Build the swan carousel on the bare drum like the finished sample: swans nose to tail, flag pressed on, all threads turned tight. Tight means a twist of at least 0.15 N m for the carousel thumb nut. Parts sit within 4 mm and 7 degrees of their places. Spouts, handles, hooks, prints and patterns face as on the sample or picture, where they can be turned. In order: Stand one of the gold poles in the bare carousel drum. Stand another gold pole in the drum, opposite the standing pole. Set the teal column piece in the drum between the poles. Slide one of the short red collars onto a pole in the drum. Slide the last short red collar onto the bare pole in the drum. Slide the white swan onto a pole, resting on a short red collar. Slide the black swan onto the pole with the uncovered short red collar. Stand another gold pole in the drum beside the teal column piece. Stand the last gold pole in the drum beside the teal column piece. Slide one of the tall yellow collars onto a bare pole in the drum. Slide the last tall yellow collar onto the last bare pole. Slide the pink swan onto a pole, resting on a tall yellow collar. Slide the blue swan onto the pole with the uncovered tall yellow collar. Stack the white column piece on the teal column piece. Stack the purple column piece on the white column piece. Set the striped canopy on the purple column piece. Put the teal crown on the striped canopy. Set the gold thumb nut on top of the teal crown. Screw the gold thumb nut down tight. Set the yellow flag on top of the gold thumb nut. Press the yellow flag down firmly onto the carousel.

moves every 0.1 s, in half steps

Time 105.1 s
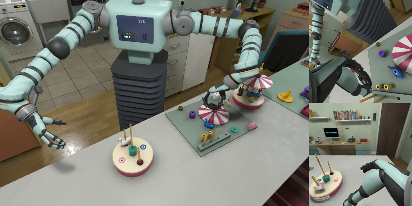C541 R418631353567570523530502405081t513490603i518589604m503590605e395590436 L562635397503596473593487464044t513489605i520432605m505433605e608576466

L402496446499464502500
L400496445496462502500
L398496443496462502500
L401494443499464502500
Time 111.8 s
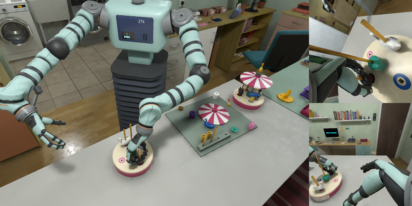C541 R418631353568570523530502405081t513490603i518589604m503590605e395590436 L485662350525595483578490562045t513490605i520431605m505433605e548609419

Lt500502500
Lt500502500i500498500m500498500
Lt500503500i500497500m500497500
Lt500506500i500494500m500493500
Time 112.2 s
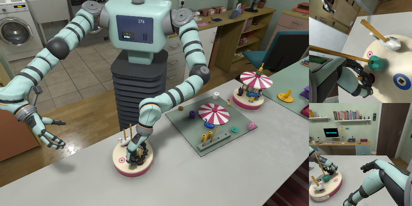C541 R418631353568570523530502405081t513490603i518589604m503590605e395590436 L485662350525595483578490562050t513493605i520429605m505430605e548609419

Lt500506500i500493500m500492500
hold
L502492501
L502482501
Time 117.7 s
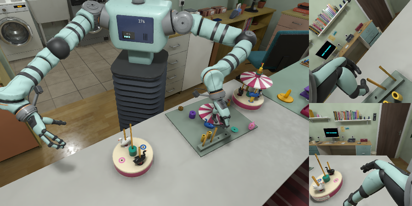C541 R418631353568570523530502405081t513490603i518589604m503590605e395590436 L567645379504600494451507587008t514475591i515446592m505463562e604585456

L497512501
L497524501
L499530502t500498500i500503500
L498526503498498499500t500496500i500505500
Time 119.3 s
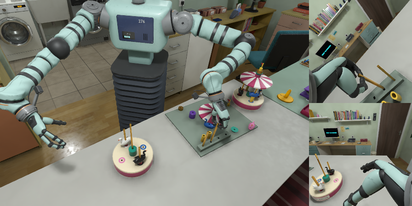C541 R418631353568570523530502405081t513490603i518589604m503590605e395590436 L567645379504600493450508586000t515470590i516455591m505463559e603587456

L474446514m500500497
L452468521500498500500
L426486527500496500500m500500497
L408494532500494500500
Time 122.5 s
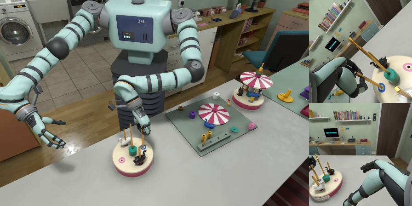C541 R418631354568570522530502405081t513490603i518589604m503590605e395590436 L489648368507599493430510571000t514470590i516455591m505463555e539602414

hold
hold
hold
L503494502
L503486502
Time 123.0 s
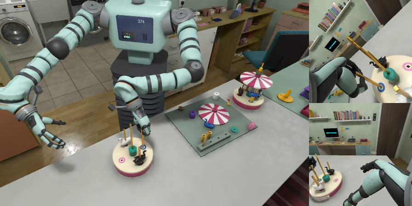C541 R418631354568570523530502405081t513490603i518589604m503590605e395590436 L489649368507599493430510571000t514470590i516455591m505463555e539602414

hold
L501492503
Lt502496498m500499500
hold
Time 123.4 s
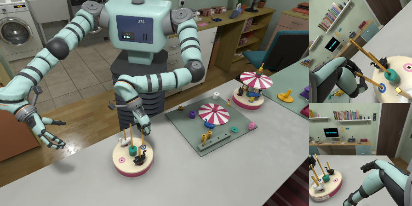C541 R418631353568570523530502405081t513490603i518589604m503590605e395590436 L489647368507600493430510571000t514470590i516455591m505463554e539601414

L501494503
L501488503501498503500
L499482504501494506500e500500500
L498484506502492508500e496524509
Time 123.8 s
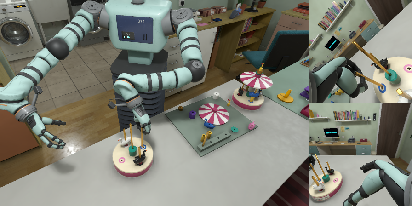C541 R418631353568570523530502405081t513490603i518589604m503590605e395590436 L489646368505600494429508570000t515470590i516455591m505462554e540601414

L501492506502492508500e494544520
Le494534516
hold
L502498501500500500500
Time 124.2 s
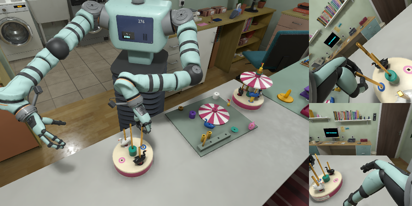C541 R418631353568570523530502405081t513490603i518589604m503590605e395590436 L489645369502600495426505567000t515470590i516455591m505462554e539607417

hold
L501496503
hold
hold
L501494506e497510505
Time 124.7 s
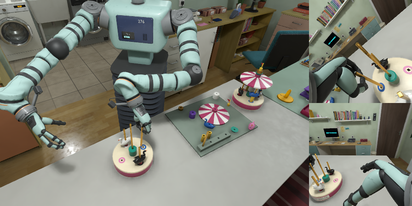C541 R418631353568570523530502405081t513490603i518589604m503590605e395590436 L489645368502600495426504567000t515470590i516455591m505462554e539607417

Le493518510
hold
hold
hold
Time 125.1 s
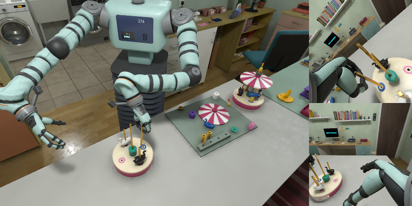C541 R418631353568570523530502405081t513490603i518589604m503590605e395589436 L489645369501600495426504567000t515470590i516455591m505462554e538609418

L499498502501498496500e474532517
L501502503501496491500e456556533
L503508507503498492500
L502510508501498496500
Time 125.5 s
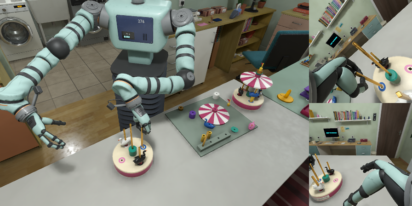C541 R418631353568570523530502405081t513490603i518589604m503590605e396589436 L489646369506600497425506566000t515470590i516455591m505462554e533617422

L501510506
L502512504
L502512504
L501512503
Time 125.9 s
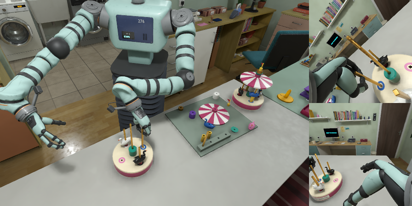C541 R418631353568570522530502405081t513490603i518589604m503590605e396589436 L489649369507600496425507566000t515470590i516455591m505462554e533617423

L501510503
L501506503
L502504504
L502502504
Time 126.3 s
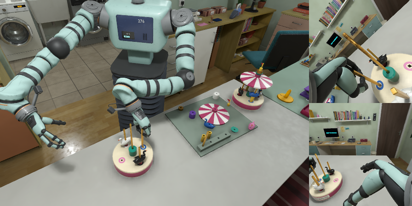C541 R418631354568570522530502405081t513490603i518589604m503590605e396589436 L489651369507600496425507566000t516470590i516455591m505462554e533617423

hold
hold
L501492503
L501486503
L501488503
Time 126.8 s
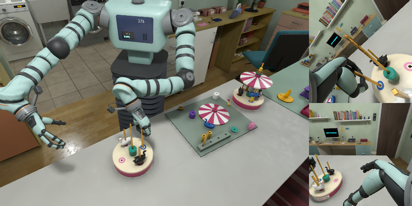C541 R418631353568570523530502405081t513490603i518589604m503590605e396589436 L489650369507600496425507566000t516470590i516455591m505462554e533617423

hold
L501494506
hold
hold
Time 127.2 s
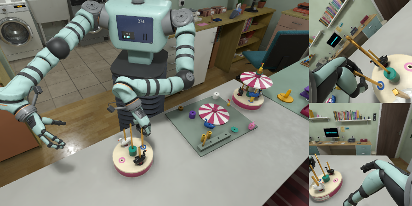C541 R418631353568570523530502405081t513490603i518589604m503590605e396589436 L489649369506600496425507566000t516470590i516455591m505462554e533617423

L502490504501502503500
L504486505499504504500
Lt499496499
hold
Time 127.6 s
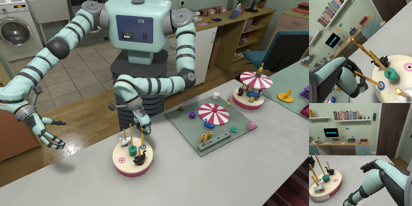C541 R418631353568570523530502405081t513490603i518589604m503590605e396589436 L489648369504600496426506567000t515470590i516455591m505462554e534617423

hold
L501500503
L501506503498500499500
L501510503
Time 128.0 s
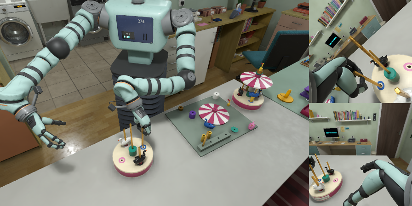C541 R418631353568570523530502405081t513490603i518589604m503590605e396589436 L489649369505600496426507567000t514470590i516455592m505462554e534617423

L501512503
L502514504
L502516504
L502514504
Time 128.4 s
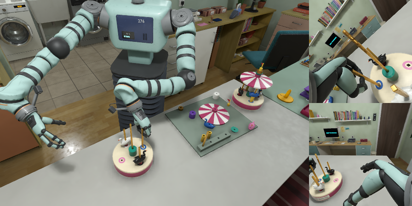C541 R418631354568570522530502405081t513490603i518589604m503590605e396589436 L489652369505600495426507567000t514470590i516455591m505462554e535618423

hold
L502504501
hold
hold
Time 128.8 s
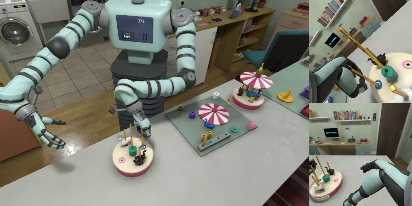C541 R418631354568570522530502405081t513490603i518589604m503590605e396589436 L489653369505600495426507567000t514470590i516455591m505462554e535618423

hold
L502494504
L502486504
L501488503
L501492503t502496498
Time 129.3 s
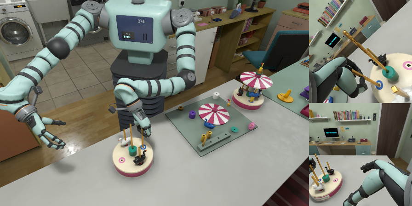C541 R418631353568570523530502405081t513490603i518589604m503590605e396589436 L489651369505600496426507567000t514470590i516455591m505462554e535618423

hold
hold
L502490504500496500500
L501486503498492499500
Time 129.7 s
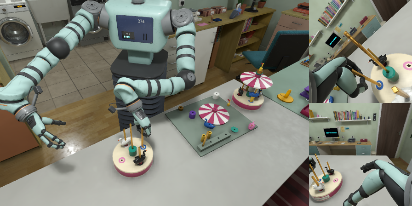C541 R418631353568570523530502405081t513490603i518589604m503590605e396589436 L489650369505600495425507566000t515470590i516455591m505462554e534618423

L498488503498490499500e478510507
L498492503498490499500e475516512
Le484510509
hold
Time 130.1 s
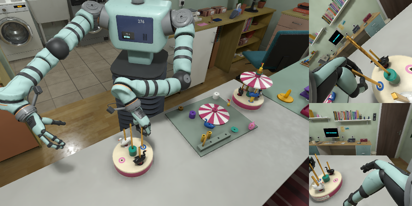C541 R417631353568570523530502405081t513490603i518589604m503590605e395590436 L488649369506600495421508561000t515470590i516455591m505462554e530621425

hold
hold
hold
L504502505501500498500
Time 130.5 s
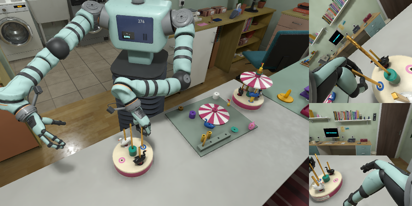C541 R418631353568570523530502405081t513490603i518589604m503590605e395590436 L489649369506600495421508561000t515470590i516455591m505462554e530621425

L504508505501502496500e499502502
L504512505e498504503
L502512504
L503514502500500500500
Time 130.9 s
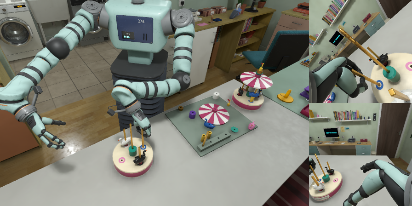C541 R418631353568570523530502405081t513490603i518589604m503590605e396589436 L489653369508600495422509562000t515470590i516455591m505462554e530622426

L503516502e500500500
L501510503e495506504
L499502504e493504503
Le496502502
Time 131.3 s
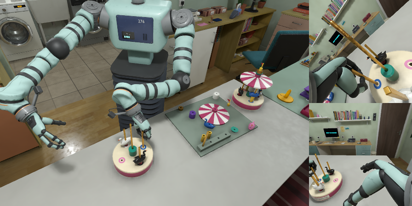C541 R418631353568570523530502405081t513490603i518589604m503590605e395589436 L489655369508600495422509562000t515470590i516455591m505462554e529623427

L501498503
hold
hold
Lt501497499i500503499
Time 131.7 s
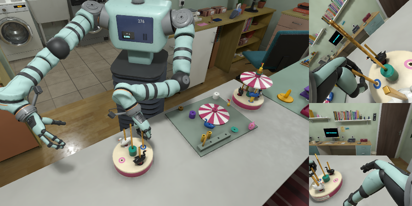C541 R418631353568570523530502405081t513490603i518589604m503590605e396589436 L489656369508600495422509562000t515470590i516455591m505462554e529623427

L501498503t500499500i500501500e494502501
Lt500501500i500499500
Lt500501500i500499500
Lt500502500i500498500
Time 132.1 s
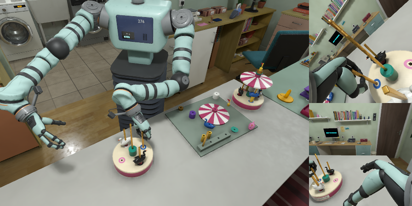C541 R418631353568570523530502405081t513490603i518589604m503590605e395590436 L489656369508600495422509562000t514471591i516454592m505462554e529624428

Lt500503500i500497500
Lt500506500i499492499m500500501
Lt500505500i499493500m500501504
Lt500502500m500501506
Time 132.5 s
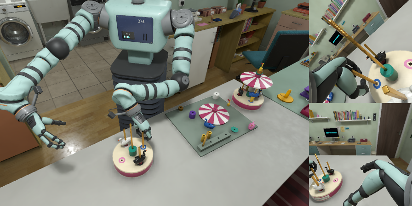C541 R418631353568570523530502405081t513490603i518589604m503590605e395590436 L489656369508600495422509562008t514476591i515448591m505463556e529624428

L503496502m500501506
Lt500499500
Lm500500502
hold
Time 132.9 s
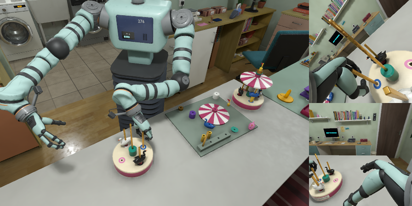C541 R418631353568570523530502405081t513490603i518589604m503590605e395590436 L489656369508600495422509562008t514476591i515446592m505464561e529624428

hold
L501482503m500500501e489504505
L501466503e477512513
L501452503e466514518
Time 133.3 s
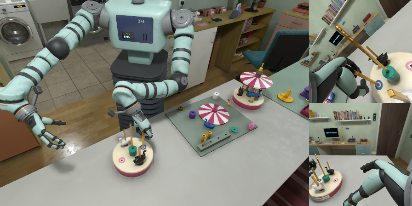C541 R418631353568570523530502405081t513490603i518589604m503590605e395589436 L489652369508600495422509562008t514476591i515446592m505464562e527626430

L505446503e461514522
L518462505500502500500e483514518
L537484506500506500500e518516512
L569494505498512499500e554522512
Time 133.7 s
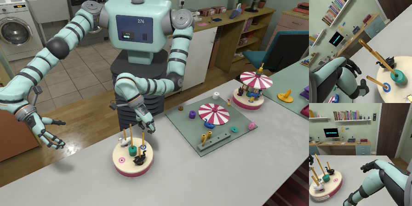C541 R417631353568570523530502405081t513490603i518589604m503590605e395589436 L493645369507600496423508564008t514476591i515446592m505464562e524630434

L595496506498516499500e583524517
L606498507500516500500e600516517
L608498508500516500500e614502514
L608498508500518500500e624488513
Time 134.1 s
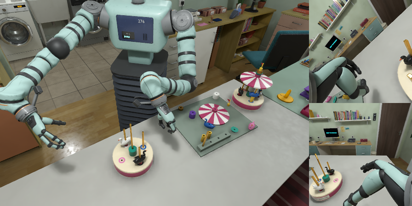C541 R418631353568570523530502405081t513490603i518589604m503590605e396589436 L515645371506600494432509573008t514476591i515446592m505464562e545634439

L608496508502518501500e627476518
L608496508502516501500e625466526
L606496507500516500500e619456534
L604496507500516500500e609452542
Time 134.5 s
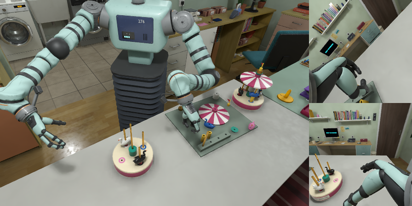C541 R418631353568570523530502405081t513490603i518589604m503590605e395589436 L539645372505600494442508581008t514476591i515446592m505464562e573627445

L598496508501516503500
L576496505501512503500
L548496504500508500500
L522496503
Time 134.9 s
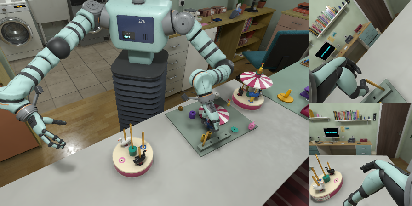C541 R418631354567570522530502405081t513490603i518589604m503590605e395589436 L556645373504600494450507586008t514476591i515446592m505464562e588619454

hold
hold
hold
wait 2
L498498503
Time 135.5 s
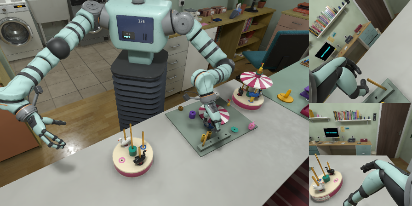C541 R418631353568570523530502405081t513490603i518589604m503590605e395589436 L557645373504600494450507587008t514476591i515446592m505464562e589618455

hold
hold
hold
L499504502500502500500
L498512503
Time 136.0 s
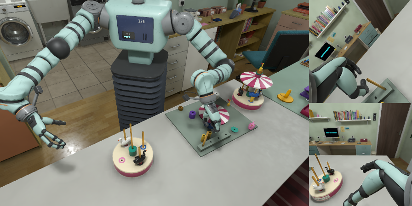C541 R418631353568570523530502405081t513490603i518589604m503590605e395589436 L556646373504600494451507587008t514476591i515446592m505464562e589619455

L498522503
L499530502t500497500i500503500
L499526502t500495500i500505500
L499518502i500505500
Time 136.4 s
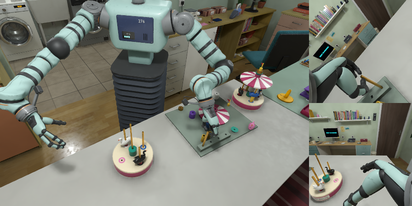C541 R418631353568570523530502405081t513490603i518589604m503590605e395589436 L556652373504600494451507587005t514474591i515448592m505464562e588621456

L499510502i500505500
Li501505500
Lt501498500i501505500
Lt500497500i501505500
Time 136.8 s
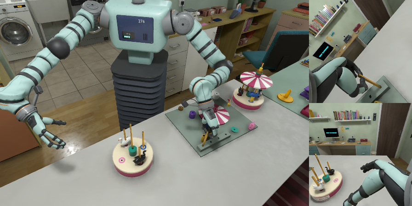C541 R418631353568570523530502405081t513490603i518589604m503590605e395589436 L556654373504600494451507587000t514471591i516454592m505464562e588621456

Lt500500499i500501499
Lt500498498i500503498m500500498
Lt501497498i501503497m500500497
L499486502t501496498i501504498
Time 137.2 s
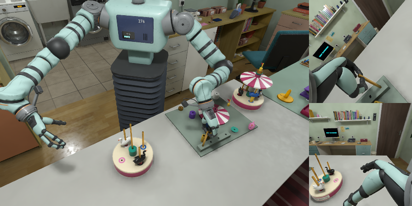C541 R418631353568570523530502405081t513490603i518589604m503590605e395589436 L556654373504600494451507587000t514471590i516455592m505464561e588621456

L498468503m500500497
L498438503m500500497
L496414502e506474473
Re500502500 L482404498m500500497e495472458
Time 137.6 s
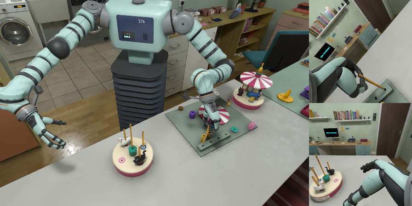C541 R418631353568570523530502405081t513490603i518589604m503590605e395590436 L556642373504600493451507587000t515470590i516455592m505464558e589618453

L461402493e476478443
L443412488500498500500
L430424486500496500500m500499498
L416440485500494500500
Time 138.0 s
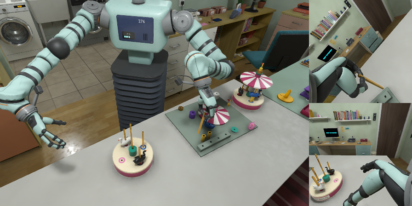C541 R418631353568570523530502405081t513490603i518589604m503590605e395590436 L545623370503600493450507586000t515470590i516455592m505463555e581613439

L407458481e445456424
L402476480500496500500e459432429
L400490481500494500500e451430433
L400496481500494500500e440434438
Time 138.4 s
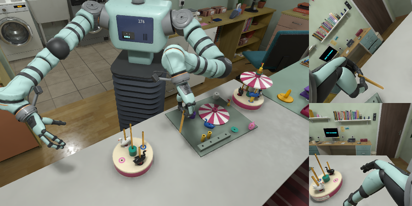C541 R418631353568570523530502405081t513490603i518589604m503590605e395590436 L523618365504600494446508584000t515470590i516455592m505463554e570601424

L400496481500494500500e430440446
L399498482499496502500e420450454
L398498480499496502500e412462462
L398498480501494503500
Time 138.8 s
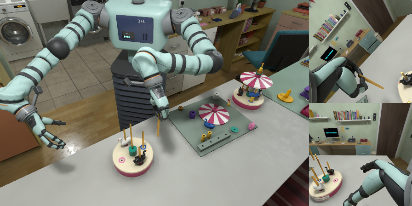C541 R418631353568570523530502405081t513490603i518589604m503590605e395590436 L501618360505600494443508582000t515470590i516455592m505463554e552589413

L398498480501494503500
L400504481499496502500
L404516481499496502500
L415540483499496502500
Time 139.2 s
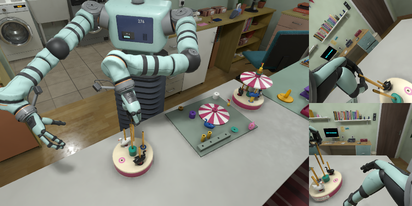C541 R418631353568570523530502405081t513490603i518589604m503590605e395590436 L479619354505600495439507579000t515470590i516455592m505463554e529587410

L431564487
L457582493
L479590498497500501500
L494574501
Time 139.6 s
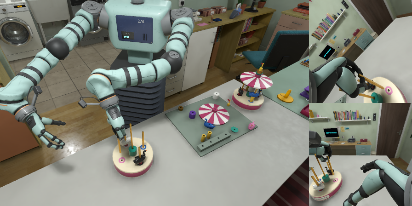C541 R417631353568570522530502405081t513490603i518589604m503590605e395590436 L468636352506600494438508578000t515470590i516455592m505463554e515592414

L503548502499500502500
L505522503
hold
hold
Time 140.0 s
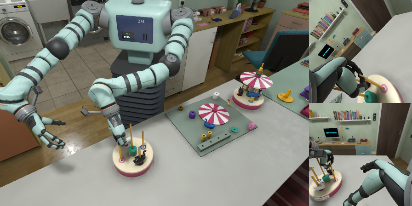C541 R418631353568570523530502405081t513490603i518589604m503590605e395590436 L468643352505600494438508578000t515470590i516455592m505463554e514595415

hold
hold
L503498502
L506496502
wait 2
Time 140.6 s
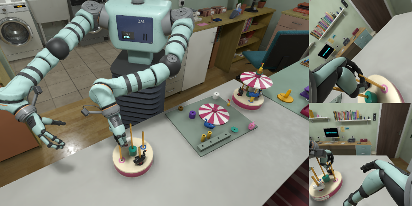C541 R418631353568570523530502405081t513490603i518589604m503590605e395590436 L468643352505600494438508578000t515470590i516455592m505463554e514595415

hold
L502500504498492499500
L504504505497484498500
L504506505499488497500
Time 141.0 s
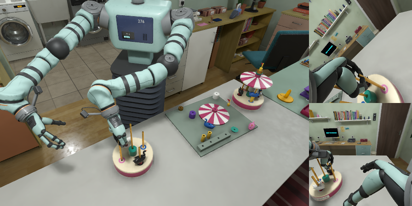C541 R418631353568570523530502405081t513490603i518589604m503590605e395590436 L468644352507600493433509574000t515470590i516455592m505463554e512595415

L503508502499494497500
L502510504
L504512505
L503516502
